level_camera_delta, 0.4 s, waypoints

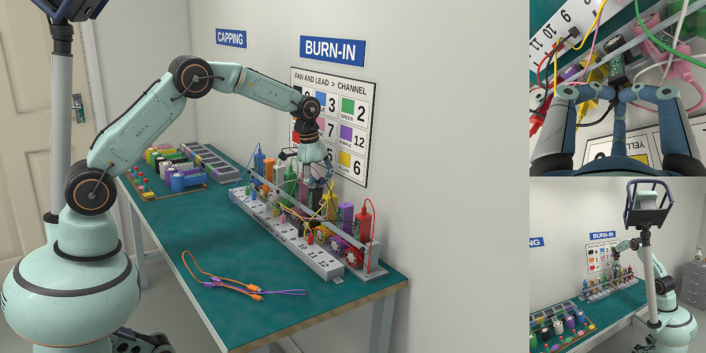R 161 512 1228, 19 98 1, 51 -11 85, 7, tips 0 -12 133, 8 5 129, -9 9 134. Base. Camera 683, 0 37 93, 100 1 0

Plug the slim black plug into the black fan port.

R498502502489501502493t500506496i498499499m508492494 B500500500
